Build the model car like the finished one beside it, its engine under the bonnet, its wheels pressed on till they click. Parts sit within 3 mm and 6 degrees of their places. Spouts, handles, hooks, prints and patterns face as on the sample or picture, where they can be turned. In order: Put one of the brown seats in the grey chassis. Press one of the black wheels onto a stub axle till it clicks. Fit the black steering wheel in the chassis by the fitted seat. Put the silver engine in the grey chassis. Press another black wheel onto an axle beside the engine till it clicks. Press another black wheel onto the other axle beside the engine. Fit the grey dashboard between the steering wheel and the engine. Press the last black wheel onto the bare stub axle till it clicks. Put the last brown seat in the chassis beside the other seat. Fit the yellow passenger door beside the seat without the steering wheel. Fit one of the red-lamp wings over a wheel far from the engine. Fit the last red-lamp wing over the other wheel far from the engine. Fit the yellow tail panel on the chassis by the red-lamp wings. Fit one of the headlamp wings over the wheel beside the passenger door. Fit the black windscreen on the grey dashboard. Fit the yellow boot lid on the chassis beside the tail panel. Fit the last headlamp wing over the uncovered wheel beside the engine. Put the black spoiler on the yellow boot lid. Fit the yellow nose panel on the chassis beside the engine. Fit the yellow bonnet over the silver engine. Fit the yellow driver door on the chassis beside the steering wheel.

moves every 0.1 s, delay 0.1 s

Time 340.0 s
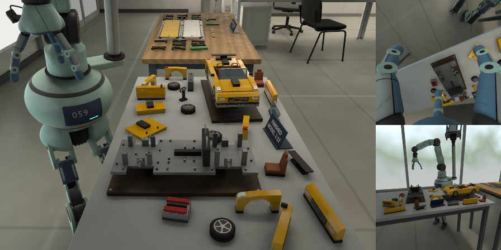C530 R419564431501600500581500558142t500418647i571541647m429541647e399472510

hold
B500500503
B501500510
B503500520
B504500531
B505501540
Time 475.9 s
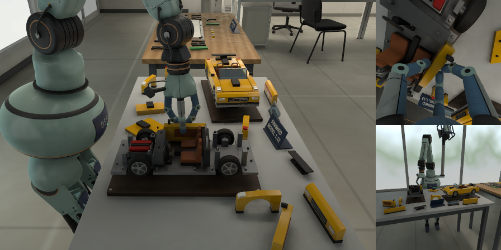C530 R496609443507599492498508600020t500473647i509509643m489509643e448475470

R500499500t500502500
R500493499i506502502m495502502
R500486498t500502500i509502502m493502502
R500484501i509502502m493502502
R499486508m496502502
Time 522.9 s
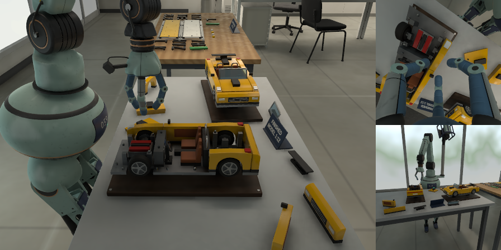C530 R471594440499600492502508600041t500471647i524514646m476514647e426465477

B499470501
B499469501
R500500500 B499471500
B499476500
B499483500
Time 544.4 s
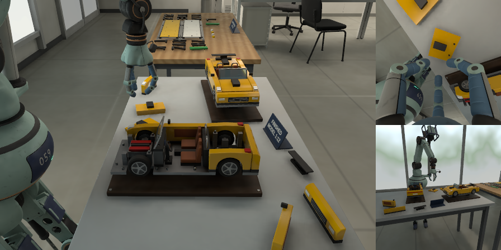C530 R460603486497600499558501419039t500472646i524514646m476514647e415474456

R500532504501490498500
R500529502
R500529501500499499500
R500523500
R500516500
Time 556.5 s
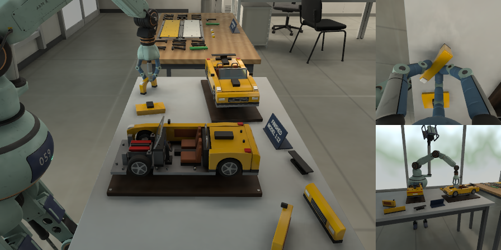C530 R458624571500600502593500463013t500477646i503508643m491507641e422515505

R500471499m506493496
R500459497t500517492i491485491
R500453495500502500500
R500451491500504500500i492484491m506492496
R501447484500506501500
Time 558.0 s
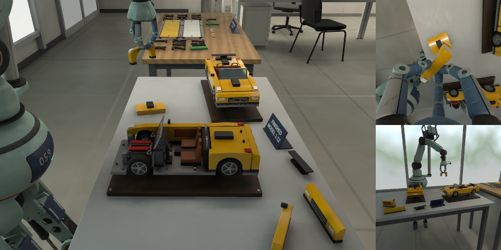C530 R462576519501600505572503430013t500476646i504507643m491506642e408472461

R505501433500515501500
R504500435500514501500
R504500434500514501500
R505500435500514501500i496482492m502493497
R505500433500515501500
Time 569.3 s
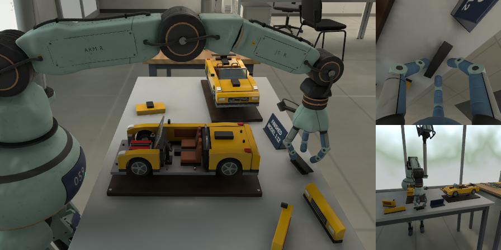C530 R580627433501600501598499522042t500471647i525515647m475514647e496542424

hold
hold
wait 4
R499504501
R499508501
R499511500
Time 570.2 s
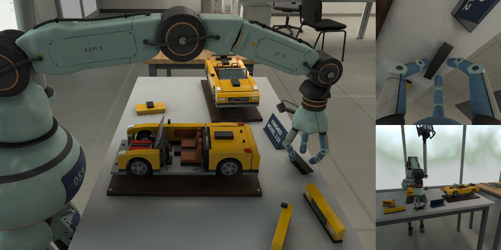C530 R580628433501600501598499522042t500471647i525515647m475514647e496542424

R500511500t500506500i495497500m506497500
R500510500t500512500i490494500m510494500
R500507500t500505500i496497500m505497500
R500504500t500503500i495497500m505497500
Rt500499499i495497499m499500499
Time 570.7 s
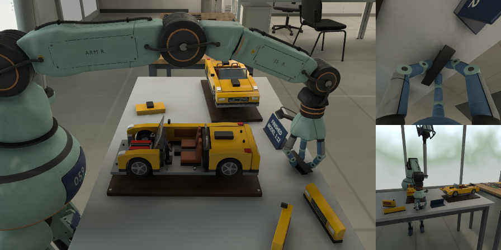C530 R579633433501600501598499522028t500477647i519511647m482511647e496545424

Ri495497500
Ri495497500
Ri496497500
Ri495497500
Ri495497499
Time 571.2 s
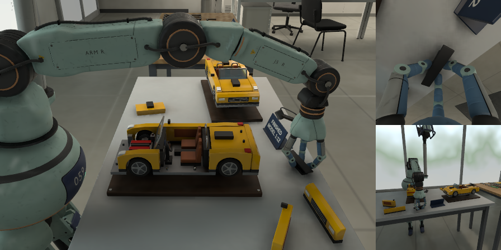C530 R579633433501600501598499522025t500476647i513508647m481511646e496545424

Ri495497499
Ri495497499
Ri495497500
Ri496497500
Ri495496499
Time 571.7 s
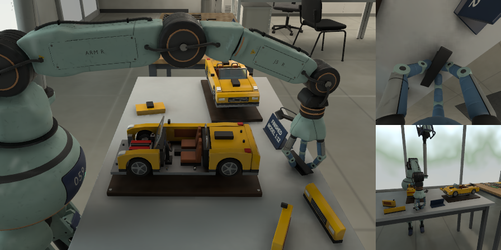C530 R579633433501600501598499522021t500476647i508506647m481511646e496545424

Rt500503499i496497497m503498499
Rt500507498i493495495m508496497
Rt500510496i490493492m511494495
R500498500
R500493500t500509496i492492494
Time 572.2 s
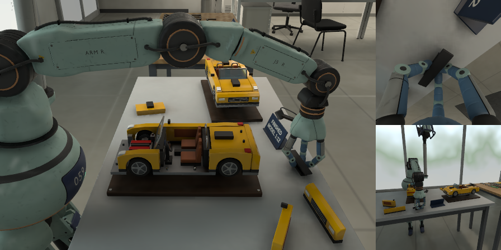C530 R579633433501600501598499522012t500478646i503506645m488507643e496545424

R500484500t500509497
R499471500
R497459500
R492450499500502501500
R486446497500504501500
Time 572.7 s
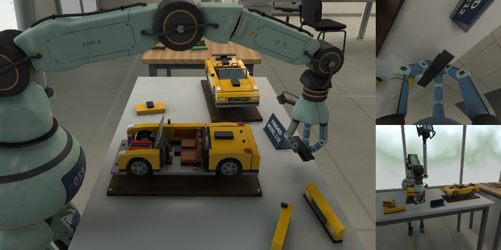C530 R579618433501600501598499522012t500478646i502506645m489507643e495536424

R476448495500506500500
R465455493500508500500
R453472491500508501500
R445486489500508501500
R445497489500507501500
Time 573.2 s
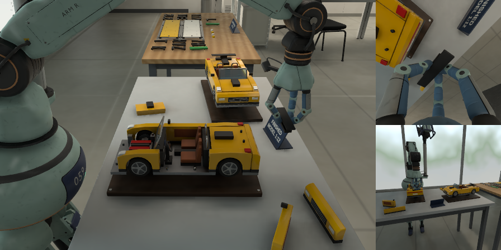C530 R560596430501600501600499509012t500478646i502506645m489507643e481504422

R449502490500506501500
R459505492500504501500
R469506494500503501500
R482508496
R492509498
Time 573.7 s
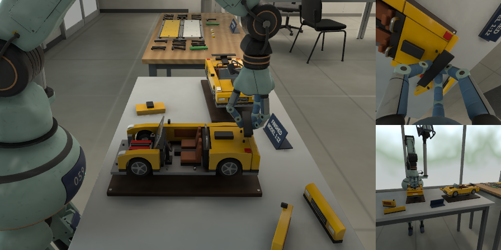C530 R538598425502600501600498500012t500478646i502506645m489507643e466486419

R498506499
R500502500
hold
hold
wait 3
R500501503497497501500
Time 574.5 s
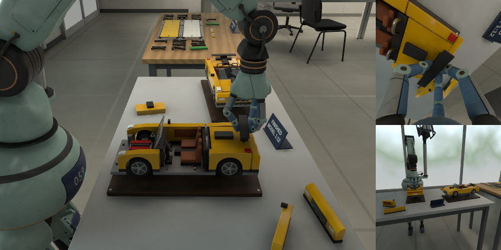C530 R537600425501600501600499500012t500478646i502506645m489507643e466486419

R500503505495494501500
R500503506496494501500
R499502504497496501500
R499502501
R500503500500499500500
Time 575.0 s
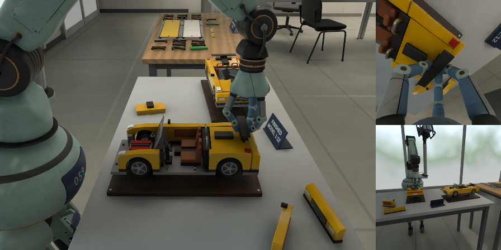C530 R537601427499600494600501508012t500478646i502506645m489507643e467487422

R500504500
R500506500
R500508500
R500508500
R500506500
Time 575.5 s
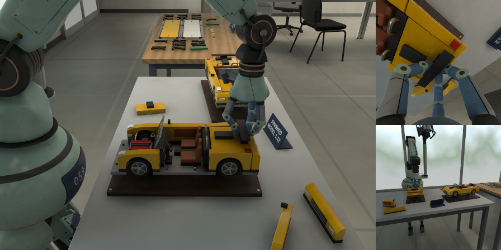C530 R537604427500600495600501509011t500478646i502506644m489507643e468488422

hold
hold
R500502500t500507498i496494497m502499499
R500500500t500503499i506499500m498501501
Rt500496500i517506502m490505503
Rt500494500i521508502m488506503
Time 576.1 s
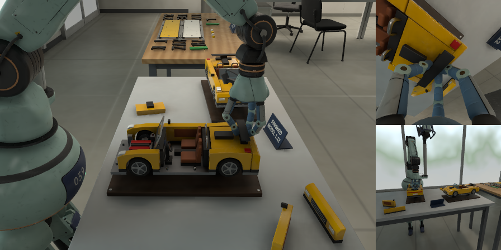C530 R536604427499600495600501509013t500478646i503507644m488507643e468488422

Rt500494501i522508503m490506503
Rt500494501i513504501
Ri505501501
R499499500t500495501
R498493500t500494502i499500500
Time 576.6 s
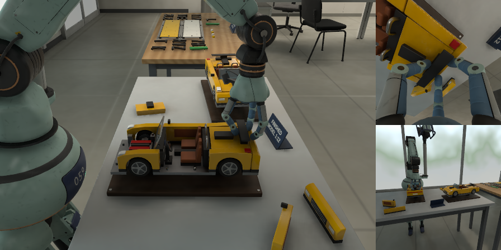C530 R537604427499600495600501509038t500475645i525514647m477514647e469488422

R496485500
R497473500i499500500
R499467500t500501500
R501471499
R502481498500501500500t500503499
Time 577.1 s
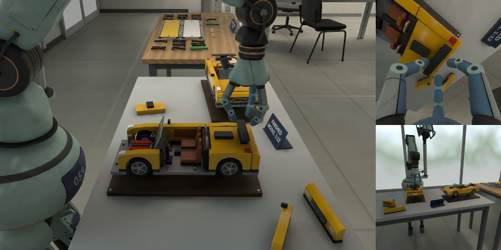C530 R536592427500600495600501509040t500470647i524514647m477514647e463484421

R506492494500505500500
R511501489500511500500t500499500i501500500m498501500
R516508484500521499500t500499500
R519513480500531498500
R520515478500539498500
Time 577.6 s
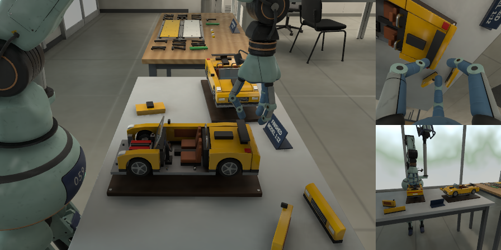C530 R541591421499600495599500485041t500471647i524514647m475514647e465485419

R520515478500543497500
R519515480500545497500
R518515482500545497500
R517514482501546497500
R516514483501546498500
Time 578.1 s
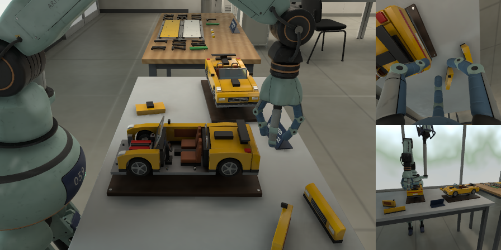C530 R552599410499600496557497418041t500471647i524514647m475515647e475494414

R516514483500546498500
R516514483500546498500
R515513484500546498500
R516514483500546498500
R517515482501546498500
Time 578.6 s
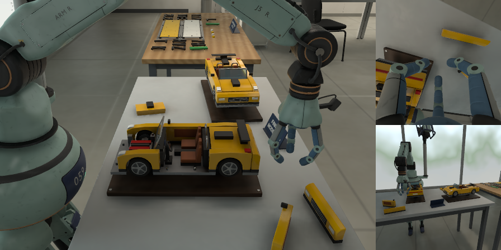C530 R560606401499600498473498404042t500471647i524514647m475515647e482505409

R517515482501546498500
R518516481500545499500
R518517481500543499500
R517517482500538499500
R516516484500531499500
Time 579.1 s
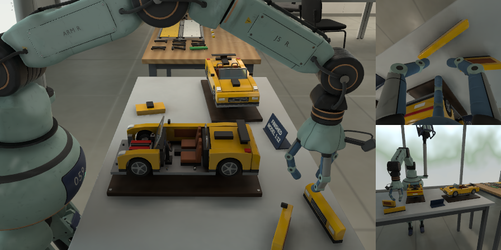C530 R570615391500600499411499455042t500471647i524514647m475515647e489520404

R514515486500524499500
R510513489500517499500
R506510493500509500500
R503509497500503500500
hold
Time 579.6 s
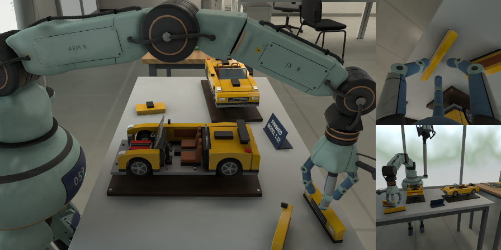C530 R576622385500600500401500487042t500471647i524514647m475515647e493534400

hold
hold
R500505500500501500500
R501511500
R501515500
